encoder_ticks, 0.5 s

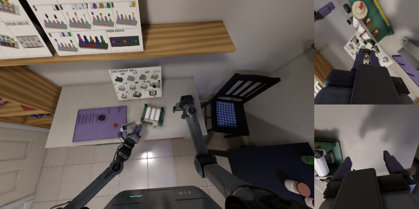R joints 6 -1 -5 86 -1 -92 6, 468 -208 120, 0 0 -100, 0 -100 0, 94. L joints -24 34 -41 109 21 -9 -120, 352 122 156, 82 -37 -43, 1 77 -64, 20. Torso joints 636. Base. Camera 216 -3 943, 36 -2 -93, -6 -100 0
2119,2042,1992,3028,2040,997,2113,94,1776,2432,1581,3286,2286,1947,686,20,636,0,0,2048

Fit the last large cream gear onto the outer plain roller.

2119,2041,1992,3028,2040,997,2112,94,1831,2407,1535,3151,2241,2119,666,0,636,0,0,2048
